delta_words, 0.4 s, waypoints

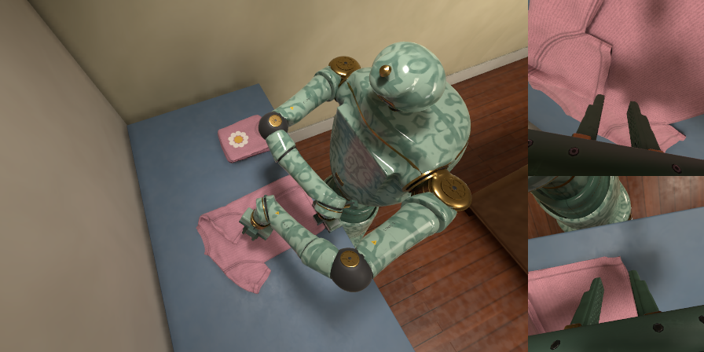R 205 892 271, 12 99 6, 44 0 -90, 35. L -73 908 228, -33 93 -13, 82 22 -53, 32. Base. Camera 971, -2 89 46, 100 2 0

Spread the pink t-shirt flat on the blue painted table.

R right 0 L right 21 up 22 near 92 tipnear 1 cw 1 tipright 11 B500500500
